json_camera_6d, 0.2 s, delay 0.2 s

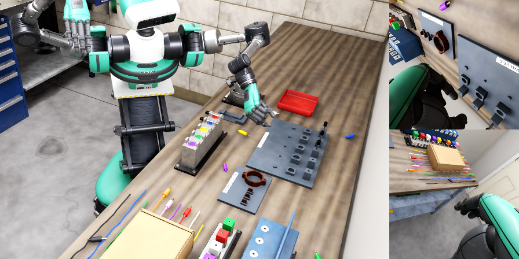R -350 -281 1239, -7 82 57, 27 57 -78, 96, tips 15 -12 123, 21 106 124, 4 106 125, -13 107 122, -28 104 102. L 264 -36 1356, 82 55 18, 44 -79 44, 14, tips 15 -27 125, 15 -67 126, 7 -43 74, -10 -41 66, -21 -39 59. Base. Camera 1744, 7 -82 -57
{"right": {"position": [-0.350, -0.281, 1.239], "rotation": [0.960, -0.101, 0.261, 0.271, 0.569, -0.777], "gripper": 0.096, "thumb": [0.015, -0.012, 0.123], "index": [0.021, 0.106, 0.124], "middle": [0.004, 0.106, 0.125], "ring": [-0.013, 0.107, 0.122], "little": [-0.028, 0.104, 0.102]}, "left": {"position": [0.264, -0.036, 1.356], "rotation": [-0.378, 0.278, 0.883, 0.437, -0.787, 0.436], "gripper": 0.014, "thumb": [0.015, -0.027, 0.125], "index": [0.015, -0.067, 0.126], "middle": [0.007, -0.043, 0.074], "ring": [-0.010, -0.041, 0.066], "little": [-0.021, -0.039, 0.059]}, "base": [0.000, 0.000, 0.000]}

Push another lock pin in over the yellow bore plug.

{"right": {"position": [-0.350, -0.281, 1.239], "rotation": [0.960, -0.101, 0.261, 0.271, 0.569, -0.777], "gripper": 0.096, "thumb": [0.015, -0.012, 0.123], "index": [0.021, 0.106, 0.124], "middle": [0.004, 0.106, 0.125], "ring": [-0.013, 0.107, 0.122], "little": [-0.028, 0.104, 0.102]}, "left": {"position": [0.344, -0.015, 1.352], "rotation": [-0.632, 0.310, 0.710, 0.341, -0.712, 0.614], "gripper": 0.014, "thumb": [0.015, -0.027, 0.125], "index": [0.015, -0.068, 0.126], "middle": [0.007, -0.044, 0.074], "ring": [-0.010, -0.041, 0.066], "little": [-0.021, -0.039, 0.059]}, "base": [0.000, 0.000, 0.000]}
